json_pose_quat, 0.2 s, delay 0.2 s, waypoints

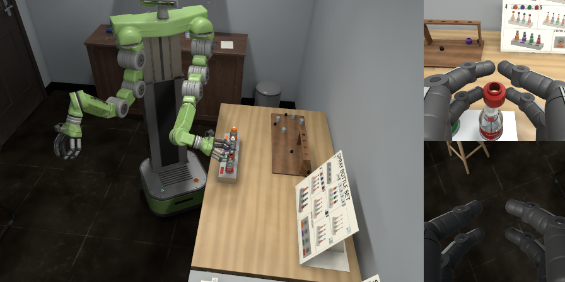R 487 -613 200, 36 -45 -82, -78 -63 1, 25, tips 18 -20 147, 18 20 147, -18 21 147, -18 -21 146. L 712 96 168, 45 85 -28, 88 -47 -1, 2, tips 18 11 143, 18 -7 142, -18 -20 146, -18 21 146. Base. Camera 1776 -465 1254, -70 30 -65, 38 92 2
{"right": {"position": [0.487, -0.613, 0.200], "rotation": [0.133, 0.861, -0.410, 0.271], "gripper": 0.025, "thumb": [0.018, -0.020, 0.147], "index": [0.018, 0.020, 0.147], "middle": [-0.018, 0.021, 0.147], "ring": [-0.018, -0.021, 0.146]}, "left": {"position": [0.712, 0.096, 0.168], "rotation": [0.310, -0.690, -0.408, -0.512], "gripper": 0.002, "thumb": [0.018, 0.011, 0.143], "index": [0.018, -0.007, 0.142], "middle": [-0.018, -0.020, 0.146], "ring": [-0.018, 0.021, 0.146]}, "base": [0.000, 0.000, 0.000]}

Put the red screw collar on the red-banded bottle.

{"right": {"position": [0.487, -0.614, 0.200], "ring": [-0.018, -0.021, 0.147]}, "left": {"position": [0.707, 0.097, 0.150], "rotation": [0.310, -0.689, -0.407, -0.513], "gripper": 0.001, "thumb": [0.018, 0.010, 0.143], "index": [0.018, -0.008, 0.143], "middle": [-0.018, -0.005, 0.142], "ring": [-0.018, 0.007, 0.141]}, "base": [0.000, 0.000, -0.001]}
